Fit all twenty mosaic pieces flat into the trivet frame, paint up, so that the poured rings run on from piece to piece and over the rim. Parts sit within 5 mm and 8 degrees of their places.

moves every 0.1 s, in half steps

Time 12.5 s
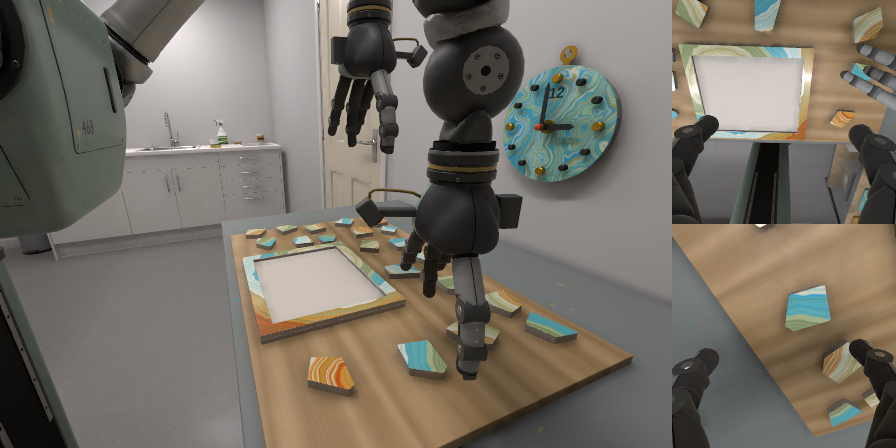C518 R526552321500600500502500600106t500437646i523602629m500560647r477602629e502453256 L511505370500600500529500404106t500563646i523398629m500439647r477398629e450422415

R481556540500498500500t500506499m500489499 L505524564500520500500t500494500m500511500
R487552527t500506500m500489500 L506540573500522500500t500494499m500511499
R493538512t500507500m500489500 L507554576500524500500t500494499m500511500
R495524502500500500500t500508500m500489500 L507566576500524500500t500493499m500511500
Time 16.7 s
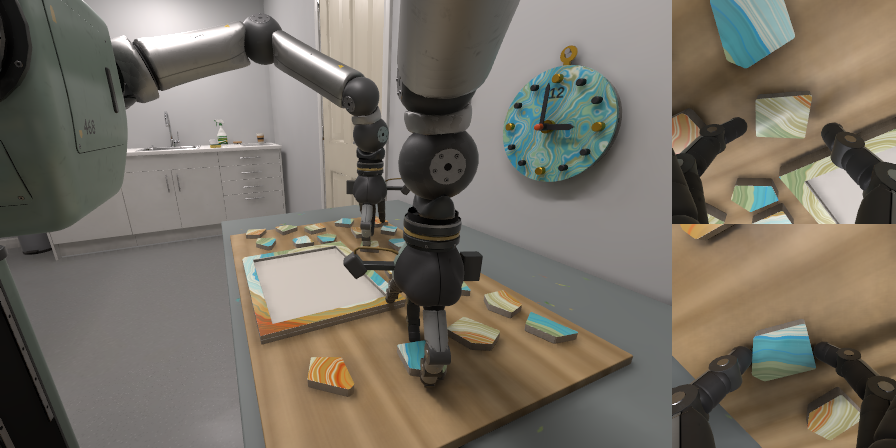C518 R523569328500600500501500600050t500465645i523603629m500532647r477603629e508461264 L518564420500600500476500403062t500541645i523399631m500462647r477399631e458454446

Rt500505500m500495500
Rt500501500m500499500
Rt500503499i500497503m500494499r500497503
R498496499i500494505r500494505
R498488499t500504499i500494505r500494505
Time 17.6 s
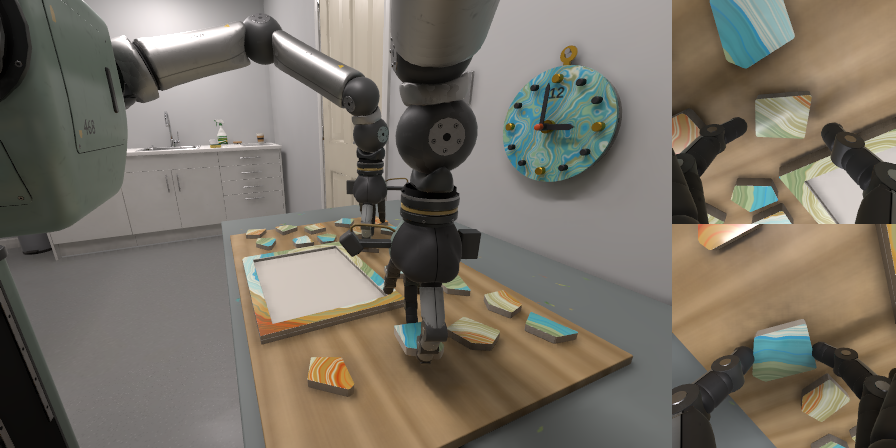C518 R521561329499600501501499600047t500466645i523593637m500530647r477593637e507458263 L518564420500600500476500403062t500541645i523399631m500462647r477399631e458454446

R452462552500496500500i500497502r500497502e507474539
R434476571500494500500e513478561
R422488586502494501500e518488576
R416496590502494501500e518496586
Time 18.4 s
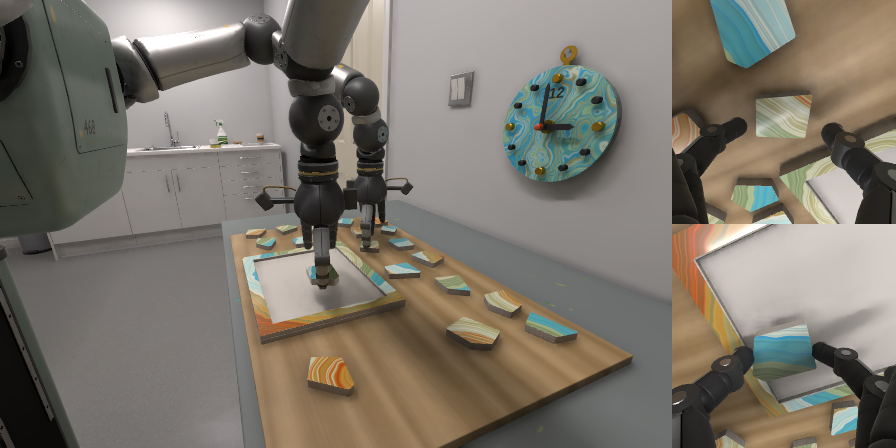C518 R488557365499600503491497600047t500466645i523591638m500530647r477591638e511453296 L518564420500600500476500403062t500541645i523399631m500462647r477399631e458454445

R418498591504494500500e490504605
R416498590504494500500e480502608
R414500589504492501500e471504609
R420502585504494501500
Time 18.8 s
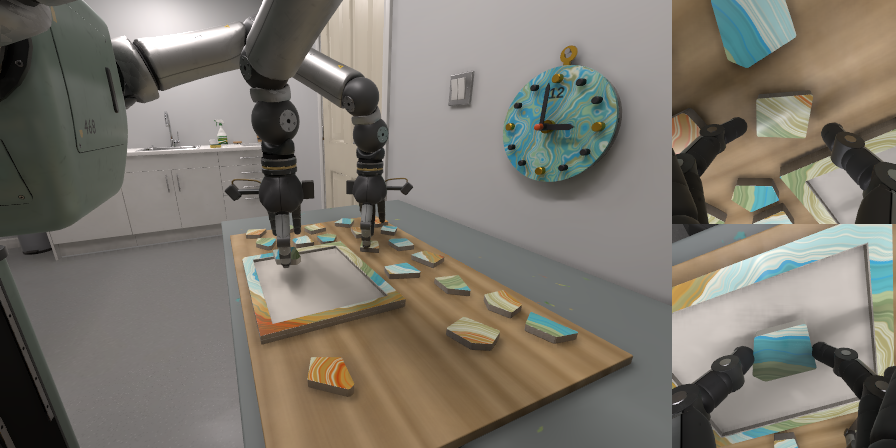C518 R470557384499600505486495599047t500466645i523591638m500530647r477591638e507453320 L518564421500600500476500403062t500541645i523399631m500462647r477399631e458454445

R427506579503494499500
R444512558503494499500
R463516535
R483514517
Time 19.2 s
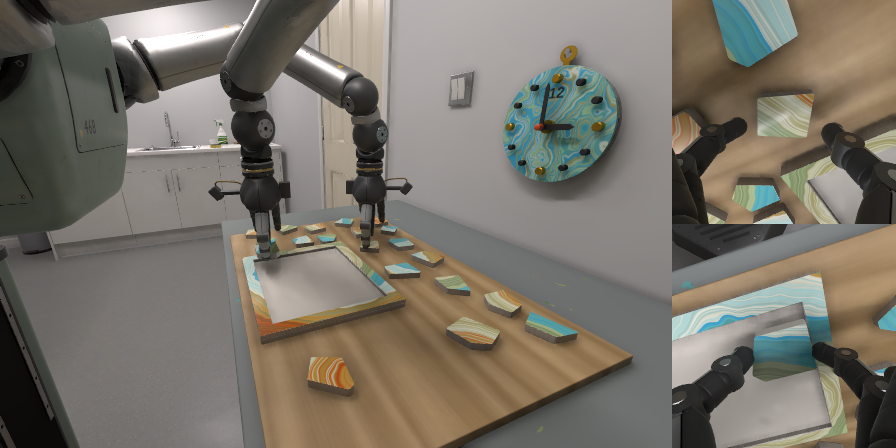C518 R460560396499600506483494598047t500466645i523591638m500530647r477591638e500457336 L518564421500600500476500403062t500541645i523399631m500462647r477399631e458454445

R494510504
R499506497502500501500
hold
hold
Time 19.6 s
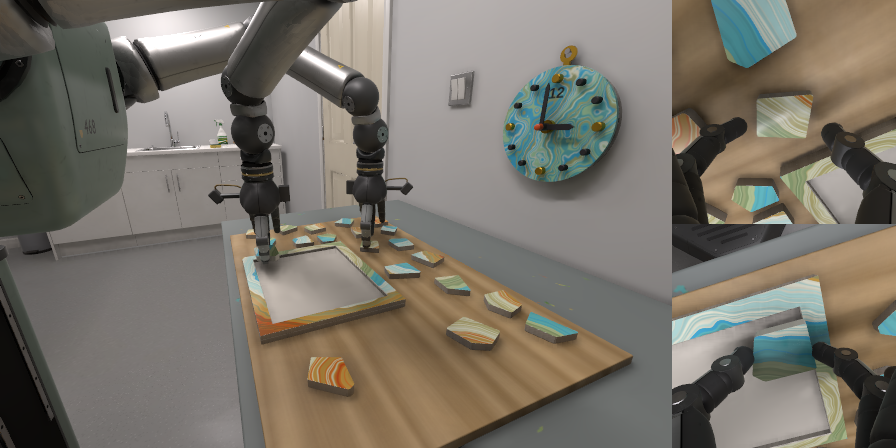C518 R459562396499600507483493598047t500466645i523591638m500530647r477591638e500458337 L518564421500600500476500403062t500541645i523399631m500462647r477399631e458454445

hold
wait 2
R501498496
R502498494
hold
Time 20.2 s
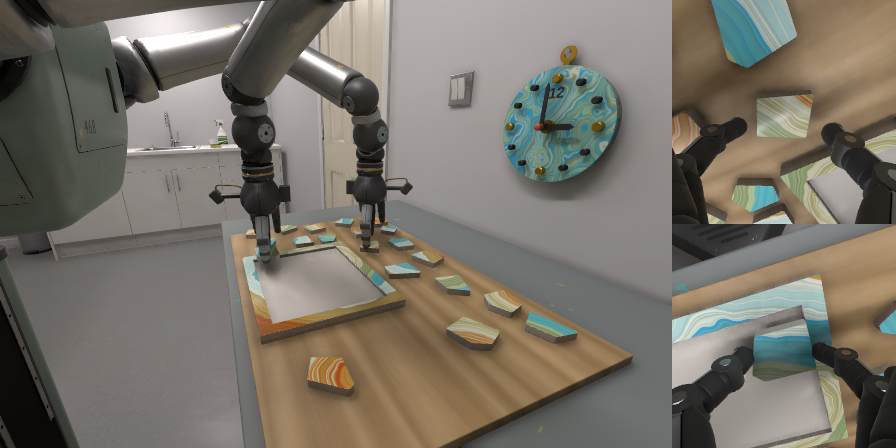C518 R460562396499600507483493598047t500466645i523591638m500530647r477591638e501458337 L518564421500600500476500403062t500541645i523399631m500462647r477399631e458454446

hold
hold
R495504496
R493508495502498501500
R495514496
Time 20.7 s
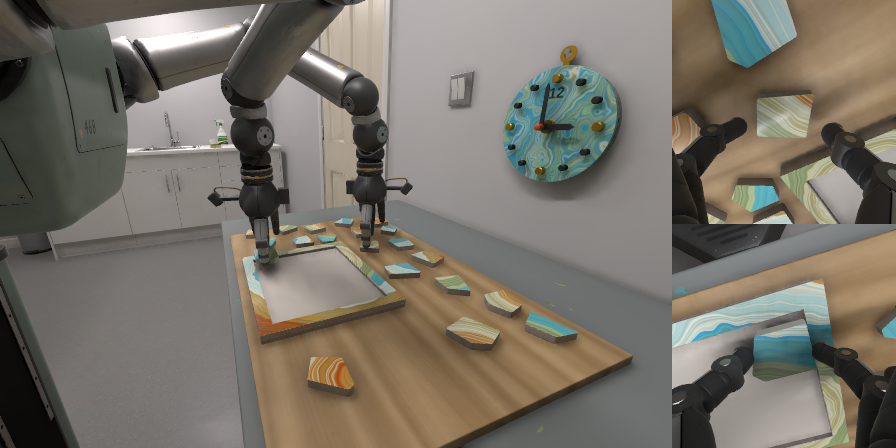C518 R459563396498600508482492598047t500466645i523591638m500530647r477591638e501459337 L518564421500600500476500403062t500541645i523399631m500462647r477399631e458454446

R499516497
R499512497
R499506497
hold
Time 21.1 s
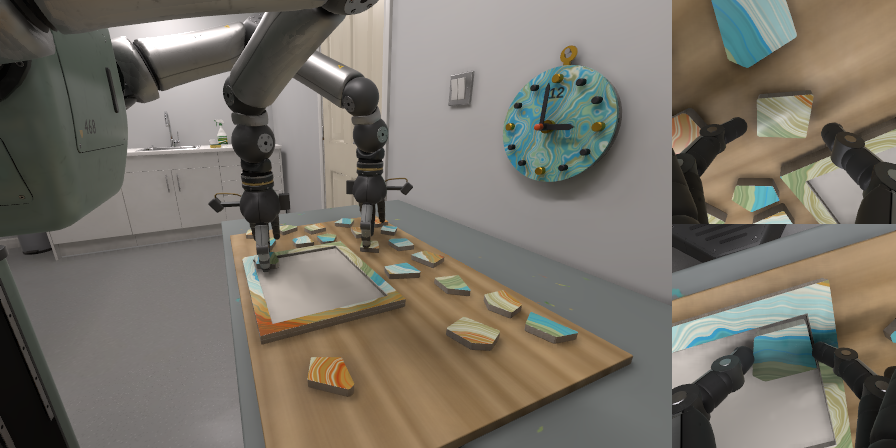C518 R459566395498600508482492598047t500466645i523591638m500530647r477591638e501461337 L518564421500600500476500403062t500541645i523399631m500462647r477399631e458454446

R498500499
hold
hold
R499498497 L502514501
L504526501500502500500
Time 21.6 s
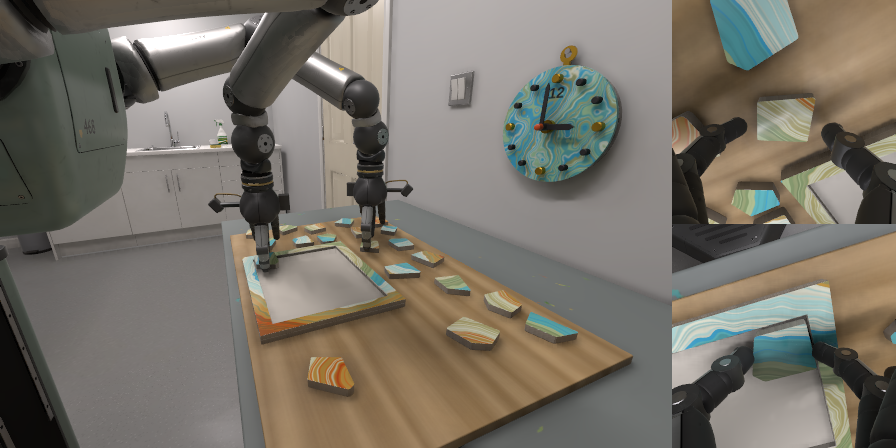C518 R459566395498600508482492598047t500466645i523591638m500530647r477591638e501461337 L518566421500600500476500403062t500541645i523399631m500462647r477399631e458455445

L503524499
L499514497
hold
L496502499
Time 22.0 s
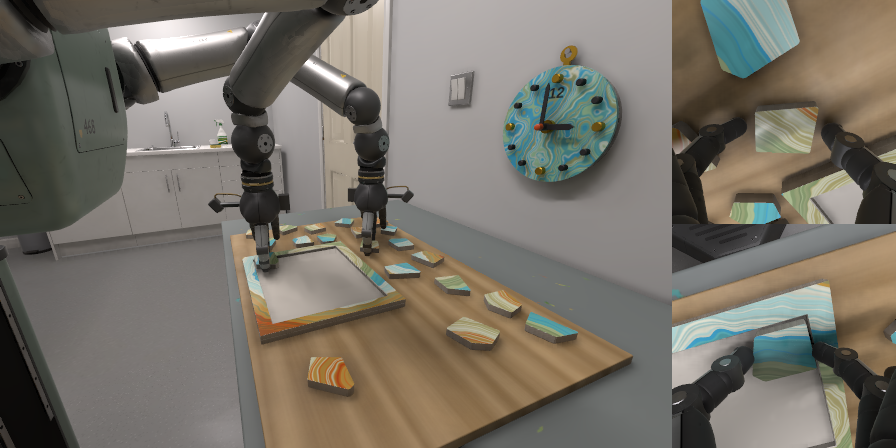C518 R459566395498600508482492598047t500466645i523591638m500530647r477591638e501461337 L519569421500600500475500403061t500541645i523399631m500461646r477399631e459457445

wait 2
R498500499t500502500m500497499 L496498500t500497500i500498498m500503500r500498498
R496500499t500499500m500499500 L496494500t500495500m500505500
R496500499502500501500m500501500 L497494501
R496498499t500499500 L498494499t500495500i500498498m500505500r500498498
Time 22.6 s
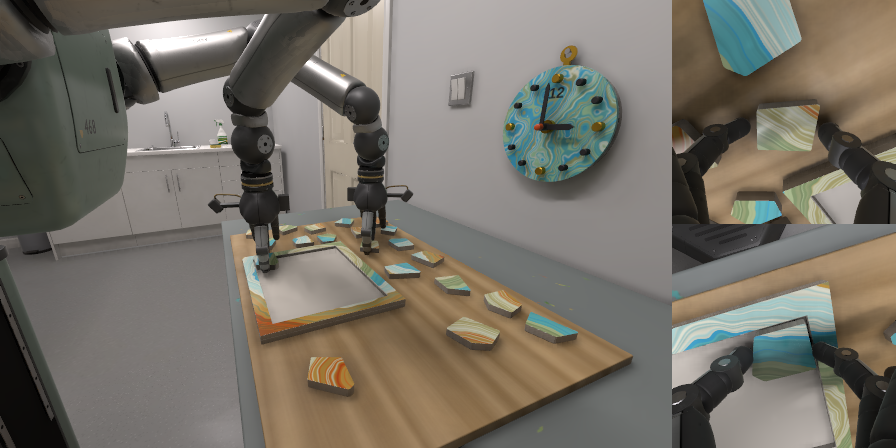C518 R459566396498600508482492598048t500465645i523591638m500531647r477591638e501462337 L519568421500600500475500403054t500537645i523399631m500465646r477399631e459456445

Rt500499500m500502500 Lt500495500m500505500
R499494497t500498500i500501499m500503500r500501499 Lt500495500m500505500
R499488497t500497500i500506495m500505500r500506495 Lt500495500m500505500
R499480497i500509493r500509493e497482497 Lt500494500m500505500
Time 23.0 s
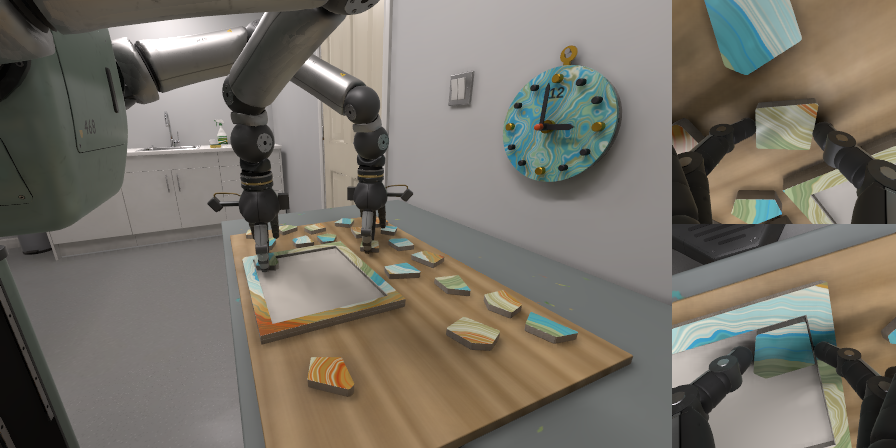C518 R459565395498600508482491598052t500464645i523592637m500534647r477592637e501461337 L519568421500600500475500403045t500533645i523400631m500470647r477400631e459456445

R504470495500502500500i500508494r500508494 Lt500497499i500498498m500504499r500498498
R514466491500506500500i500505496m500501500r500505496 Lt500497499i500501500m500505499r500501500
R540470479499512502500i500504497r500504497 Li500502501r500502501
R567478464499518502500 Li500502501r500502501
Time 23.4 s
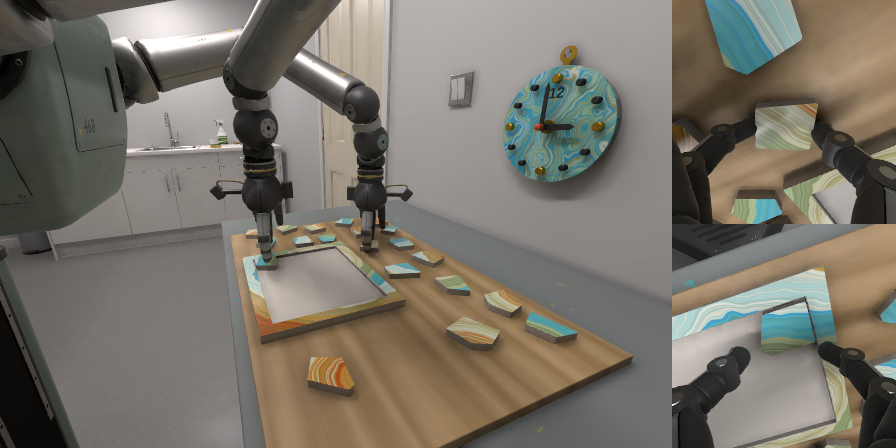C518 R463559393498600508487492599056t500462645i523601631m500536647r477601631e503456331 L518568421500600500475500403044t500532645i523404635m500470647r477404635e459456445

R591488452497524501500
R605494444497530501500
R612498442497532501500e525496413
R610500442497532501500 Li500497497r500497497
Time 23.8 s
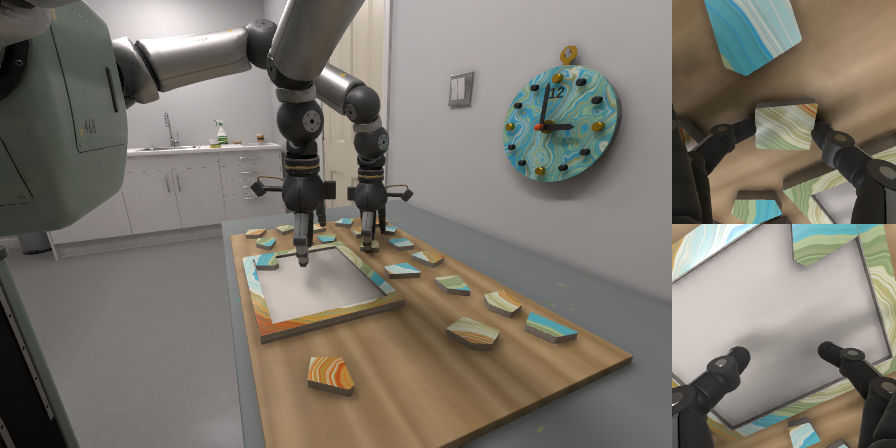C518 R485557383498600507508493599056t500462645i523602629m500536647r477602629e509455313 L519568421500600500475500403044t500532645i523408638m500470647r477408638e459456445

R612498442498532499500
R612498442498532499500 L498496499
R611498444497530501500 L498490499
R610498442497530501500e504504450 L496480499500498500500
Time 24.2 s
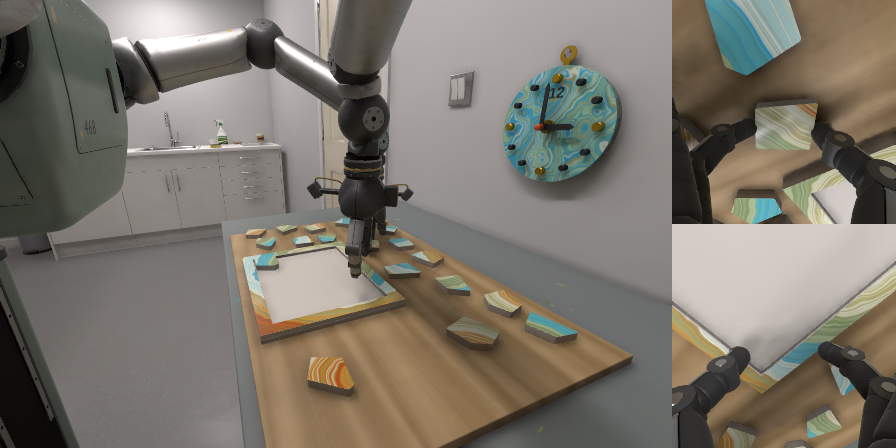C518 R511557371499600506531495595056t500462645i523602629m500536647r477602629e512457297 L519567421500600500475500403044t500532645i523409638m500470647r477409638e458456445

R610498443498530499500e502502462 L493468497
R609498445498532499500e501506468 L485460494502496501500
R611498444498532499500e502510484 L465458485502486501500
R611498444496532499500 L440466473502478501500
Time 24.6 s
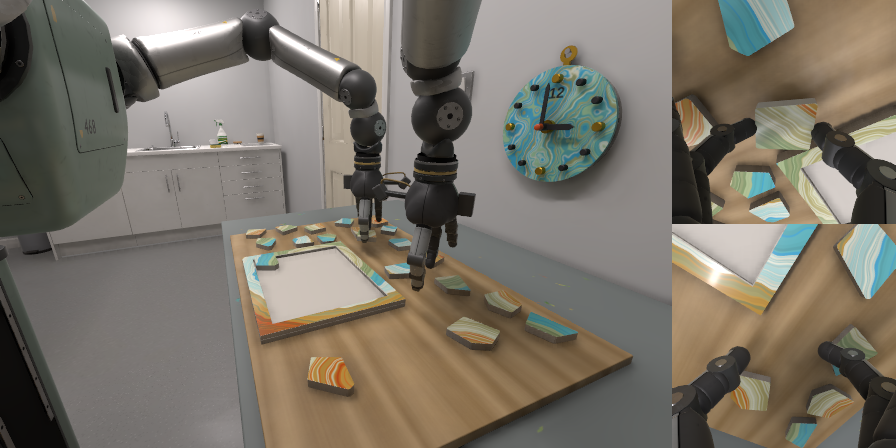C518 R536557358499600505553497585056t500462645i523602629m500536647r477602629e512458289 L515560419499600501480501402044t500532645i523409638m500470647r477409638e455451447

R610498443496532499500 L414480463504470501500
R610498443496532499500 L395490455504464501500
R604506446498528499500 L389496453504460501500
R598514450496526499500 L388498451504458501500
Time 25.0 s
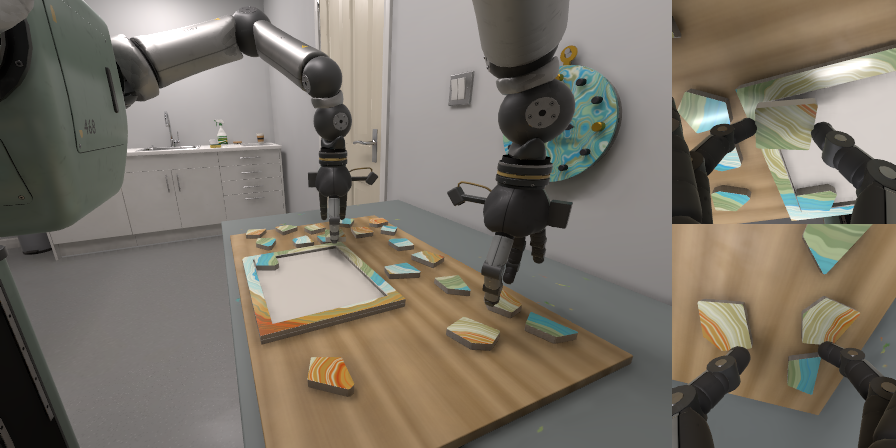C518 R560558346500600503571498570056t500462645i523602629m500536647r477602629e513461291 L494557410499600504506504400044t500532645i523409638m500470647r477409638e450448453

R574522462496522499500 L394502453504462501500e497498503
R551526474498516499500 L399506457504464501500
R524524488 L425510467504472501500
R506518496499502497500 L449514476502482501500
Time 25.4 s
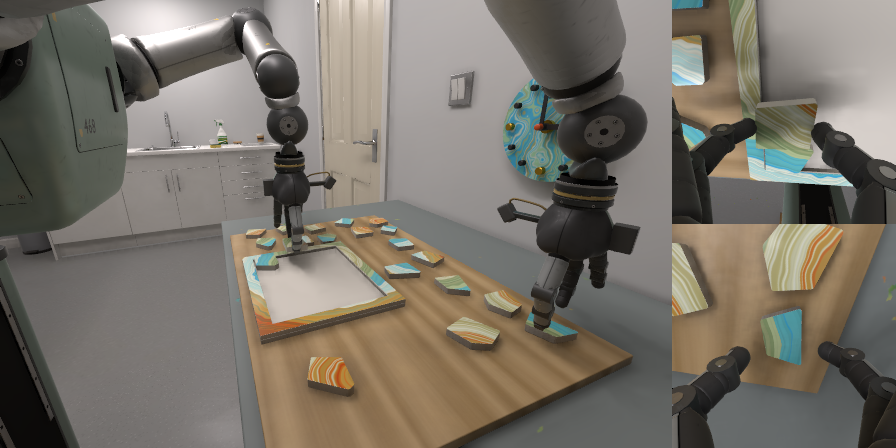C518 R572563341499600501579500561056t500462645i523602629m500536647r477602629e514468297 L474558401497600506531507405044t500532645i523409638m500470647r477409638e450448453

R500508500 L476512489500492500500
L491508496
L496504500
R496498500
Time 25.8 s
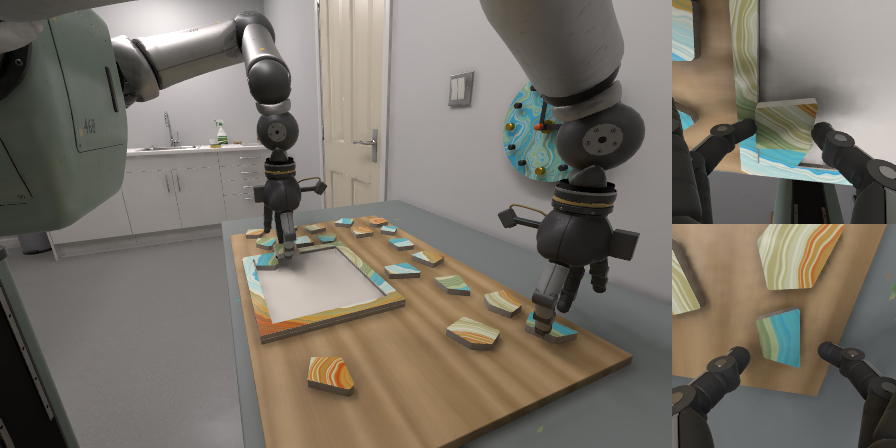C518 R573565341500600501579499561056t500462645i523602629m500536647r477602629e514468298 L471561400497600506535507406044t500532645i523409638m500470647r477409638e451450453

hold
hold
L498500499500498500500
hold
R496498500
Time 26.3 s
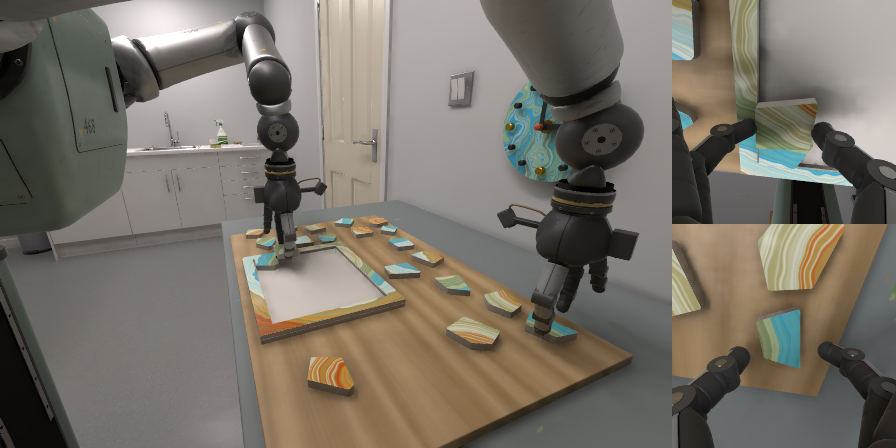C518 R573565341500600501579499561056t500462645i523602629m500536647r477602629e514468297 L471561400497600506535507407044t500532645i523409638m500470647r477409638e451450453

hold
hold
hold
Rt500501500m500499500 L502502501504502500500
Rt500504499i500498502m500494499r500498502 L504508501508502501500
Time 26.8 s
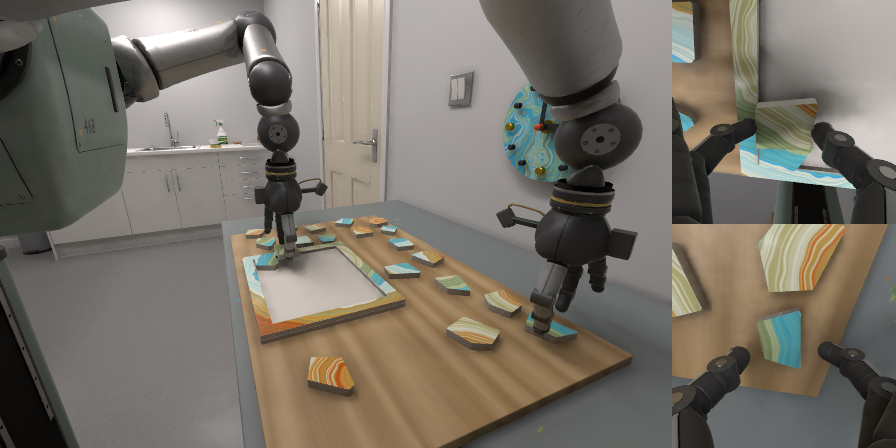C518 R572564341500600501579499561055t500463645i523602629m500536647r477602629e514468297 L472561400497600508534509407044t500532645i523409638m500470647r477409638e452450452

Rt500501500i500500499m500498500r500500499 L502514501506500500500
Rt500502500m500498500 L500514500
L497512501
L497508501500500500500
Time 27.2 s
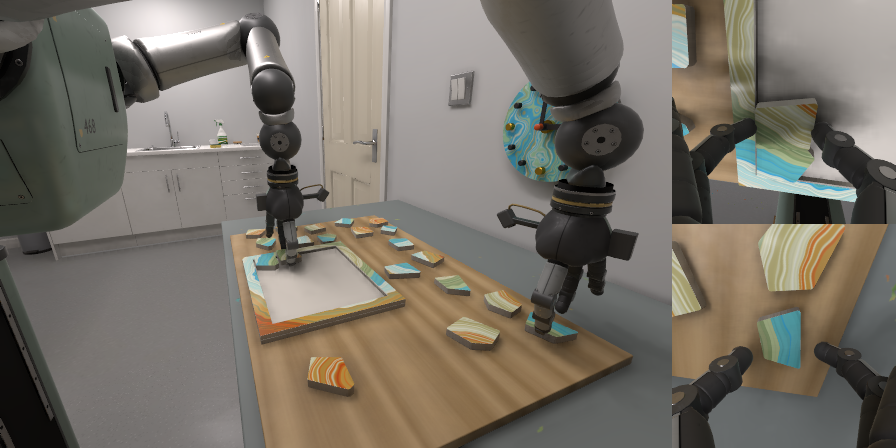C518 R573565341500600501579499561051t500465645i523599633m500533647r477599633e514468297 L472565400496599510535511407044t500532645i523409638m500470647r477409638e454452450

Ri500502498r500502498
hold
Ri500502498r500502498
hold
R496500500t500502500i500505495m500498500r500505495 Lt500498500i500496497m500504499r500496497
R493512502t500505500m500495500 L496500500t500499500i500499499m500501500r500499499
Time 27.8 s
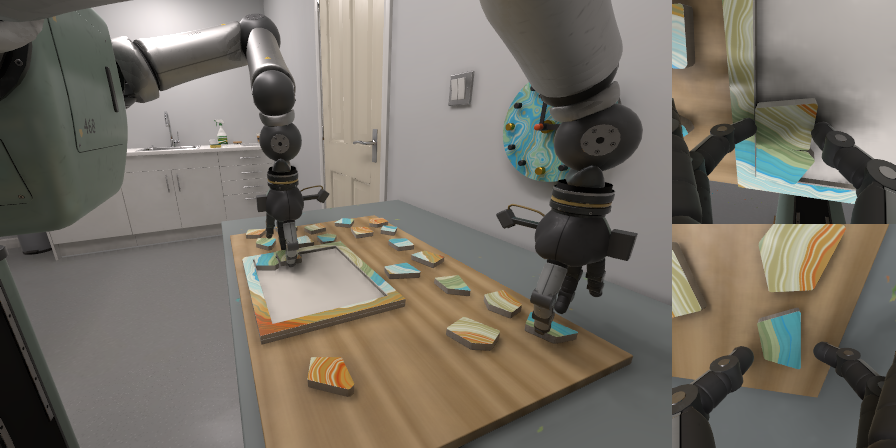C518 R572565341500600501579499561048t500466645i523597634m500532647r477597634e515468297 L472565400496599510535511407045t500532645i523409638m500470647r477409638e454452450

R491526501m500495500 L492502499t500501500i500499500m500499500r500499500
R494520500t500505500m500495500
R496508499t500505500m500495500 Lt500501500m500499500
Rt500505500m500495500 Lt500502500m500499500
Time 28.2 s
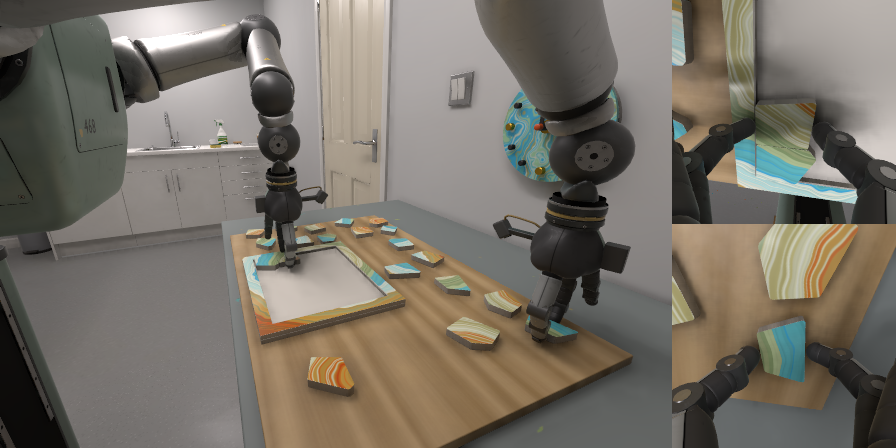C518 R572569341500600501579499561037t500471645i523598633m500526647r477598633e515471297 L471565400496599510535511407047t500533645i523409638m500469647r477409638e454453450

Rt500505500m500495500 L497494501t500505500i500494496m500495500r500494496
Rt500505500m500498500 L497488501t500505500i500492494m500495500r500492494
Rt500502500i500504496m500496499r500504496 L497482501i500492493r500492493
R497488501t500502499i500502498m500494498r500502498e498490510 L498474506498498499500i500494495r500494495
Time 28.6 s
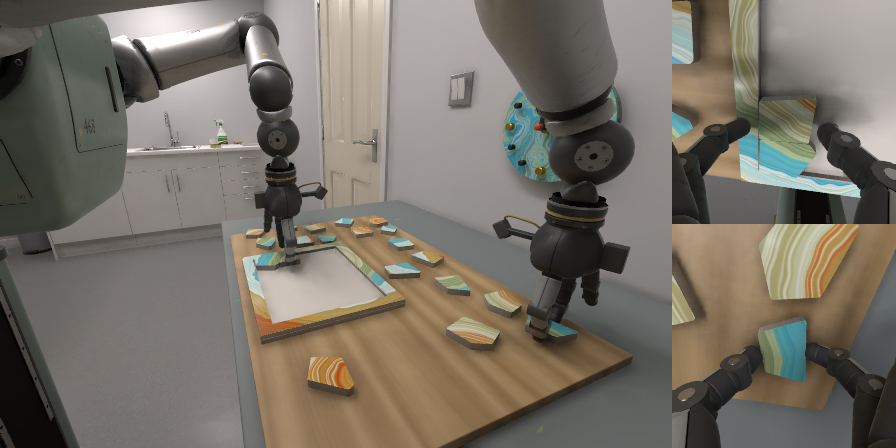C518 R572569341500600501579499561034t500473645i523598633m500524647r477598633e515471297 L471562400497599510535511407055t500537645i523402633m500464647r477402633e454451450

R496476500500498500500t500504499i500501500m500493498r500501500 L501468515
R490460505500494500500i500499500r500499500 L509472544498496499500i500496496r500496496
R478454507500486500500 L513482573496492499500e447490555
R452456520500464500500i500497502r500497502 L519490601494488498500i500498498r500498498
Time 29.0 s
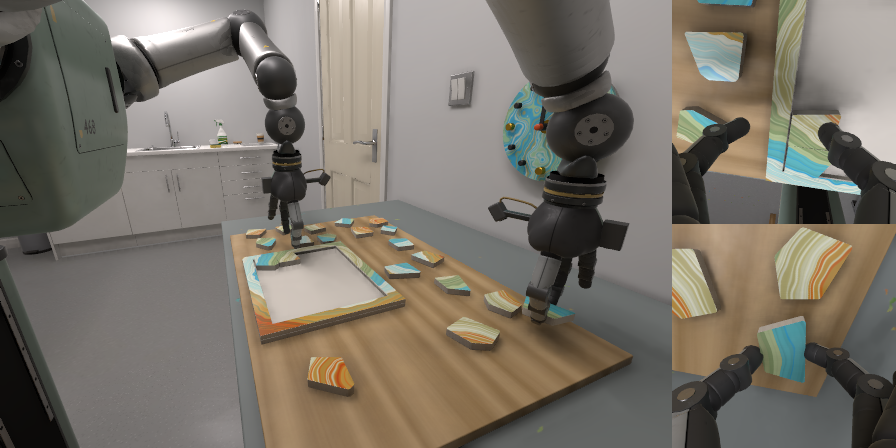C518 R569561342500600501574499568033t500473645i523596634m500524647r477596634e514465295 L474558412497600508539508408056t500538645i523401632m500464647r477401632e445448458

R421464532499442502500i500495503r500495503 L523496618494486498500i500496496r500496496
R398478542499424504500 L525498625494486498500i500496496r500496496
R383490547500412504500e492466499 L525500625495486496500
R379498548500408504500e491468507 L525504619495486496500e443530549
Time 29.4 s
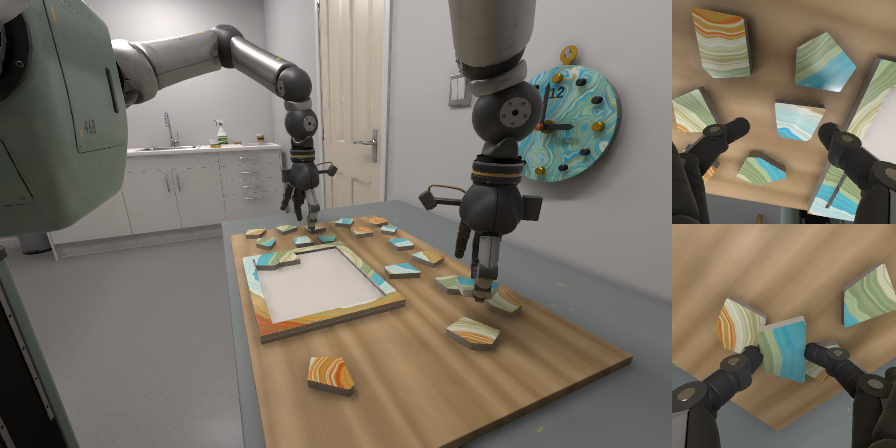C518 R546557351498600500523501597033t500473645i523591637m500524647r477591637e512456291 L479558439498600502549503413056t500538645i523401632m500464647r477401632e429451473

R379498548500406504500e491470518 L524512612496488499500e457538539
R381498549502408505500e492476527 L517522584496490499500
R378500550502406505500e491476535 L512526558
R379498548502408505500e490478543 L504522527501496498500
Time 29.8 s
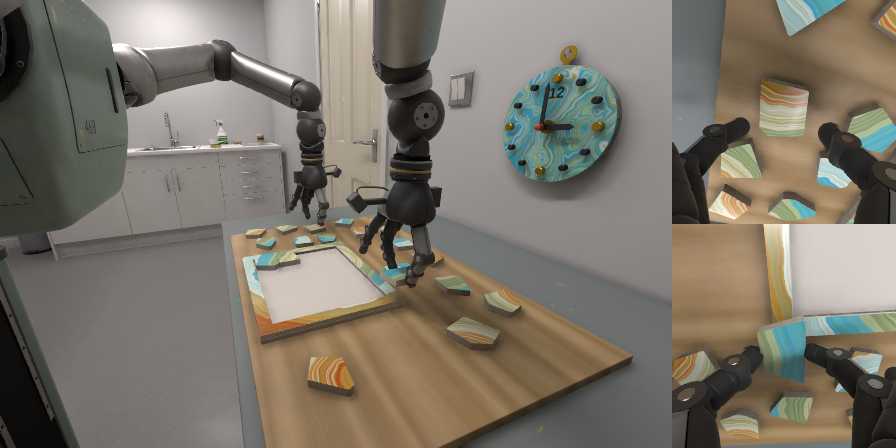C518 R520557362496600498454500589033t500473645i523591637m500524647r477591637e510450296 L483563456499600499554500416056t500538645i523401632m500464647r477401632e422457479

R380498546504408506500e489480551 L502516507
R379498548504408506500
R379498548504408506500
R381498549504408506500
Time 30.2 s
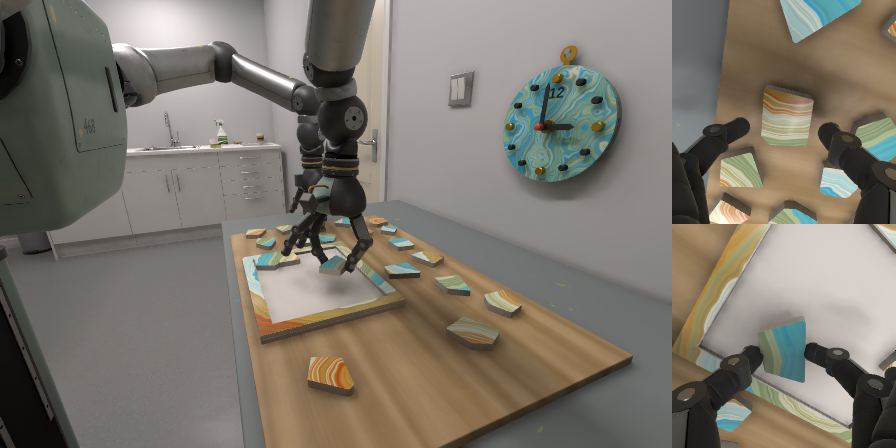C518 R494557372493600497408495538033t500473645i523591637m500524647r477591637e507445308 L483564456499600500555500416056t500538645i523401632m500464647r477401632e422458480

R381498549506408507500e473486575
R381502547506410507500e467486580
R392504542506418507500e469494576
R418510531504436506500e475502561
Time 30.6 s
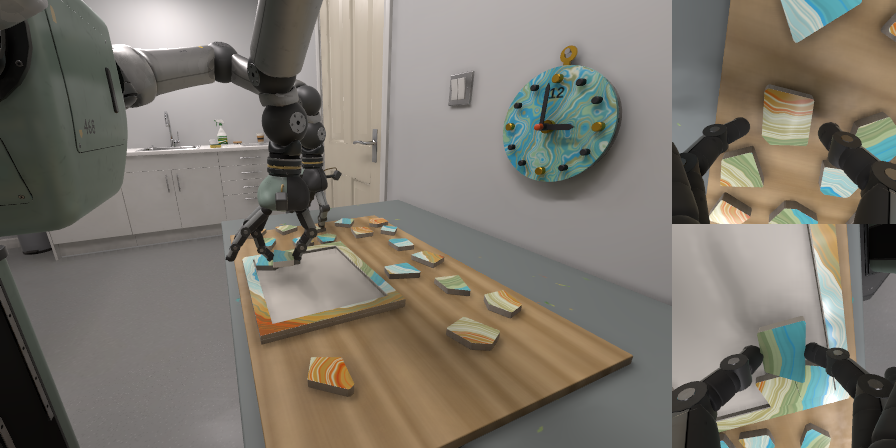C518 R469558382491600495404490474033t500473645i523591637m500524647r477591637e500443325 L483564456499600500555500416056t500538645i523401632m500464647r477401632e422458480

R443516521505456504500
R471518508504478501500
R491514501502492501500
hold
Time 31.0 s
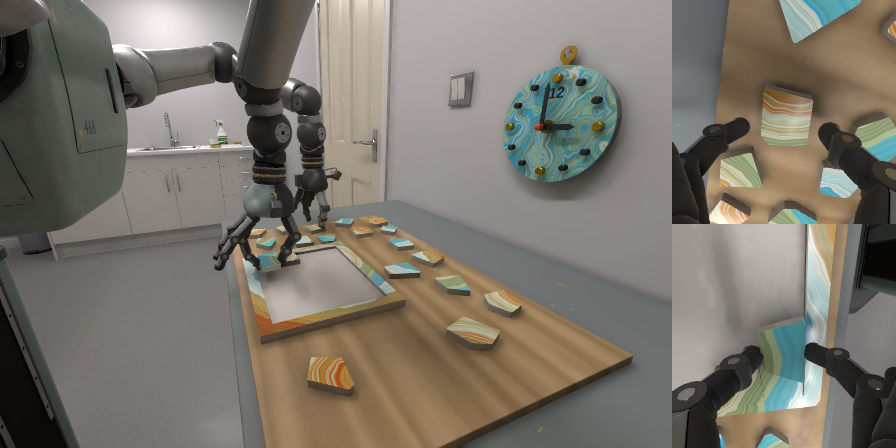C518 R464562384491599495409490460033t500473645i523591637m500524647r477591637e498444332 L483564456499600500555500416056t500538645i523401632m500464647r477401632e422459480

hold
R499498497
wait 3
L500498496
R501500496
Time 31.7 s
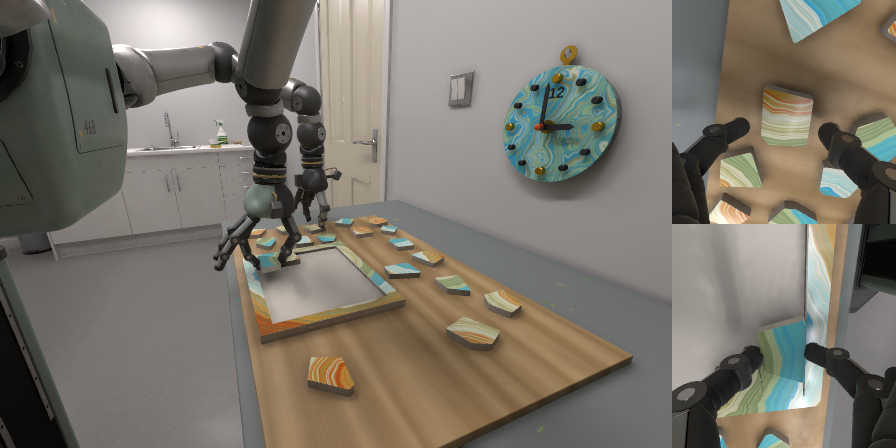C518 R464562384491599495409490460033t500473645i523591637m500524647r477591637e498445332 L483564456499600500555500416056t500538645i523401632m500464647r477401632e422459480

L500498496
hold
hold
hold
R497502497
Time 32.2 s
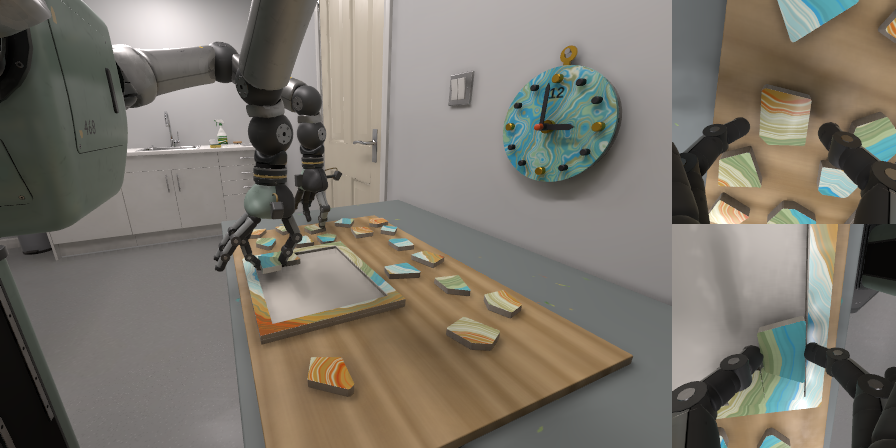C518 R464562383491599495409490460033t500473645i523591637m500524647r477591637e498445332 L483564456499600500555500416056t500538645i523401632m500464647r477401632e422459479

R493508495499502497500
R495512496
R497512497500500500500
R499510497
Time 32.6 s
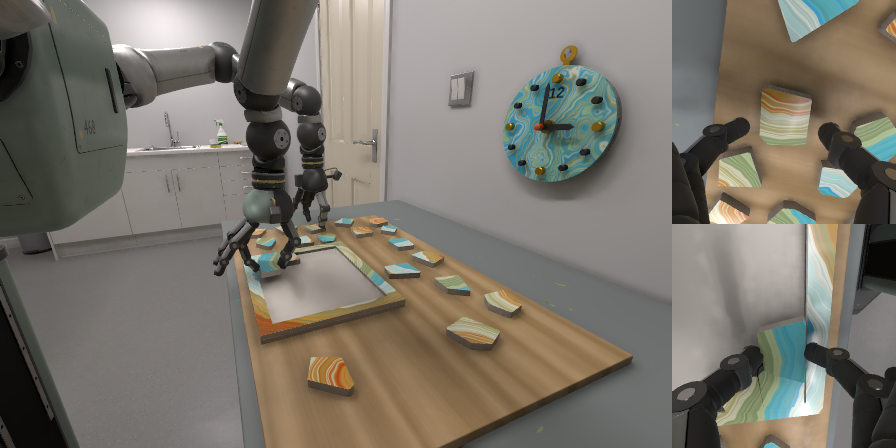C518 R463564383491600495408490461033t500473645i523591637m500524647r477591637e498446333 L483564456499600500555500416056t500538645i523401632m500464647r477401632e422459479

R499508497
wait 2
R499498497
hold
Rt500503499m500496499 L499500497t500498500i500496497m500502500r500496497
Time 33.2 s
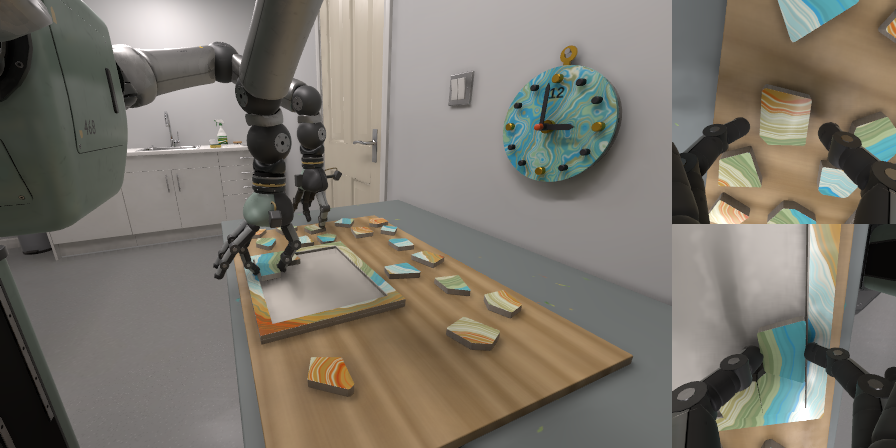C518 R463566383491599495409490461033t500473645i523591637m500524647r477591637e498447333 L483564456499600500555500416056t500538645i523401632m500464647r477401632e422459479

R498500499t500501500m500499500 L499512497t500495500m500505500e506518502
R496502500t500499500m500501500 L499524497t500495500m500505500e507530505
R496502500497498501500 L498520499t500495500m500505500e507528503
R496498500t500499500m500501500 Lt500495500m500505500
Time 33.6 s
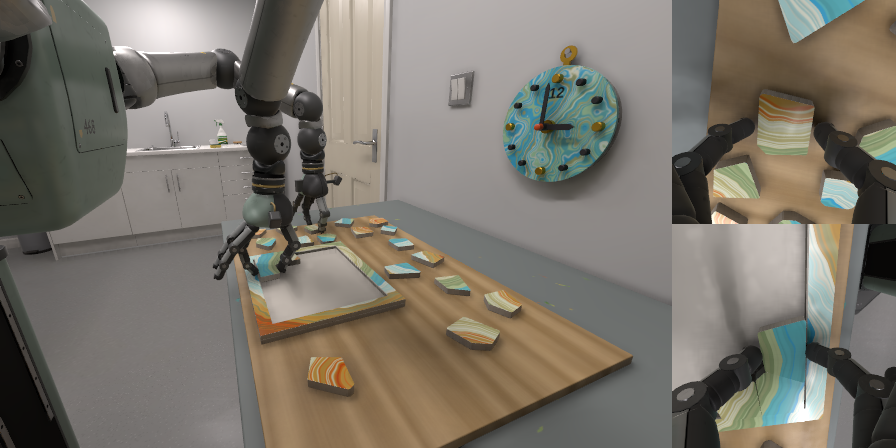C518 R463566383491599494409489460035t500473645i523591637m500525647r477591637e498448334 L483568456499600500555500416047t500534645i523398629m500469647r477398629e423463480

R498496499500500500500t500498500i500501500m500501500r500501500 L499498497t500494500m500505500
R499494497t500496500i500502499m500504500r500502499 Lt500494500m500505500
R500488496t500493500i500506496m500508500r500506496 Lt500498499m500502499
R499482497t500492500i500508494m500509500r500508494 Lt500497499i500503503m500506498r500503502
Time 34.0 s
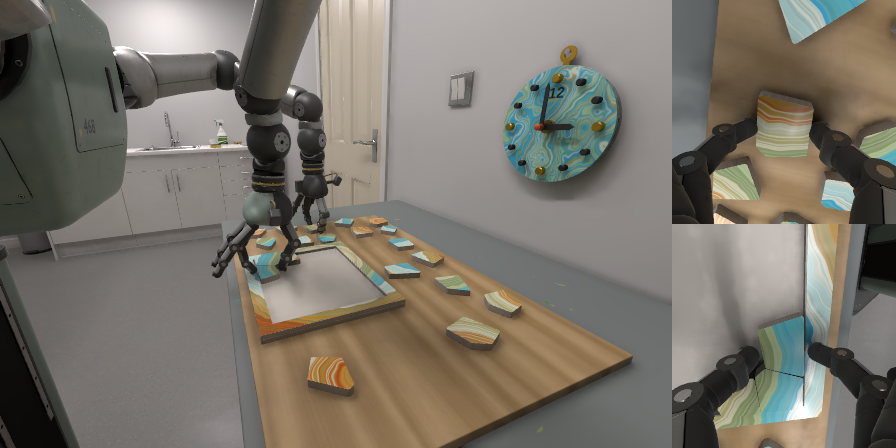C518 R463565383491599494409489460042t500469645i523593636m500529647r477593636e498447334 L483568456499600500555500416041t500530645i523397629m500471647r477397629e423463480

R503474497500504500500i500508494r500508494 L499488497i500505504r500505504
R512466496500512500500 L499478497t500496499i500505504m500507499r500506505
R538468495498528499500i500503497r500503497 L498464493502502501500i500504503m500506499r500505504
R567476493498548499500 L496458481i500505504r500506504
